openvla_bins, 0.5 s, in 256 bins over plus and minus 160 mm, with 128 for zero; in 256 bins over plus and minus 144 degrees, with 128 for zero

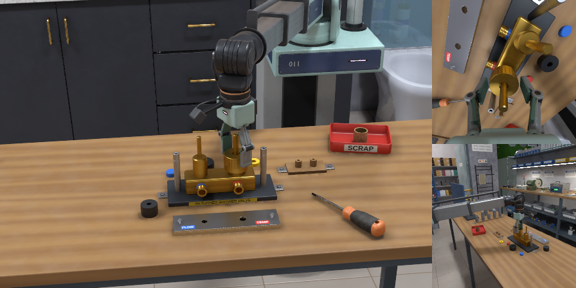R 44 24 1484, 3 89 46, -54 -37 75, 63. Base. Camera 798, -2 -89 -46

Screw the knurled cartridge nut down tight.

128 128 128 128 129 128 121 128 128 128
